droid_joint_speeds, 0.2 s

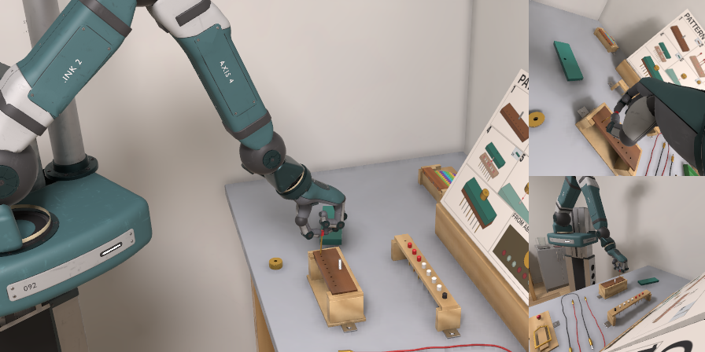R joints -72 39 119 -15 0, 211 500 101, 0 0 -100, 31 95 0, 0, tips 18 36 106, 19 55 108, 6 45 65. Torso joints 751. Base. Camera 1064 -379 837, -67 59 -44, 68 73 -6

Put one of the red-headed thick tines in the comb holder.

[0.01, 0.03, -0.02, -0.01, -0.01, 1.00, 0.000, 0.000, 0.000, 0.000, 0.000, 0.000, 0.000, 0.000, 0.000, 0.000, 0.000, 0.000, 0.00]
